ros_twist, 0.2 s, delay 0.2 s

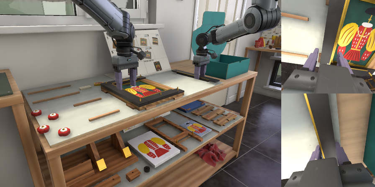R 399 -220 25, 0 -1 -100, 58 -82 1, 44. L 97 201 81, 0 0 -100, 58 -82 0, 57. Base. Camera -636 174 326, 93 -4 -36, -5 -100 -1

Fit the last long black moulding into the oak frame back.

right_twist: {linear: {x: 0.000, y: 0.005, z: 0.025}, angular: {x: 0.00, y: 0.00, z: 0.00}}
right_gripper: {position: 0.031}
left_twist: {linear: {x: 0.000, y: 0.000, z: 0.000}, angular: {x: 0.00, y: 0.00, z: 0.00}}
left_gripper: {position: 0.057}
cmd_vel: {linear: {x: 0.000, y: 0.000}, angular: {z: 0.00}}
